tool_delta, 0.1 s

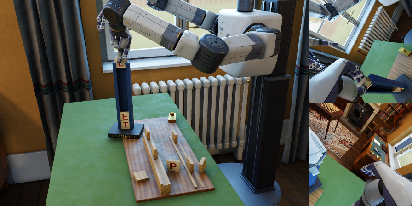R -167 198 1253, 0 100 0, -98 0 -21, 96, tips 15 -12 123, 21 106 124, 4 106 125, -13 107 122, -28 104 102. L -135 283 1097, -25 96 8, -20 3 -98, 10, tips 15 -33 124, 23 -59 126, 6 -58 126, -10 -42 56, -22 -42 51. Camera 607, -1 39 92, 100 3 0

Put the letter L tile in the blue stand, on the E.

R500500500 L499501495500500500514t500508500i500491500m500490500r500501502l500501501
